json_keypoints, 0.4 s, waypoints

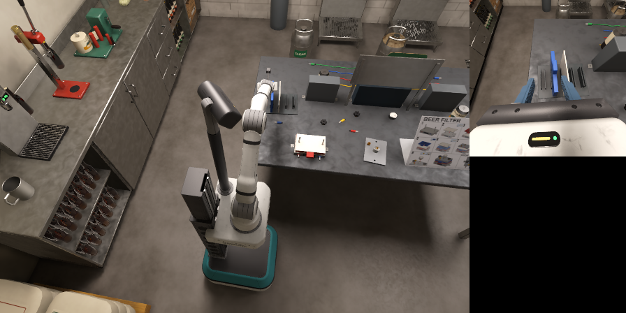R 82 758 245, -2 72 -69, 99 8 6, 54. Base. Camera 181 -501 1493, -14 51 -85, 98 17 -6
{"arm": {"points": [84.0, 671.7, 328.5, 44.8, 754.8, 242.9, 118.2, 761.0, 247.2]}, "base": [0.0, 0.0, 0.000]}

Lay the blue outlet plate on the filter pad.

{"arm": {"points": [80.1, 679.8, 329.6, 37.4, 762.1, 244.9, 111.0, 767.4, 245.2]}}
